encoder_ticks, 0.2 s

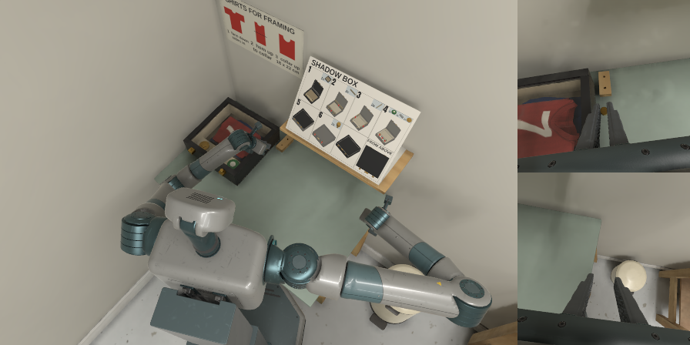R joints 94 93 -122 137 -132 67 -100, 392 -498 160, 31 -15 -94, -42 -91 0, 42. L joints 41 15 -46 99 27 -83 25, 701 22 141, 51 -25 -82, -44 -90 0, 13. Torso joints 825. Base. Camera -207 -286 1565, 46 19 -87, 23 -97 -9
3122,3111,655,3608,541,2809,907,42,2511,2222,1520,3176,2351,1103,2331,13,825,0,0,2048

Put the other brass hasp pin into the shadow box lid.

3122,3110,655,3608,541,2810,908,42,2490,2289,1551,3264,2393,1069,2329,0,825,0,0,2048
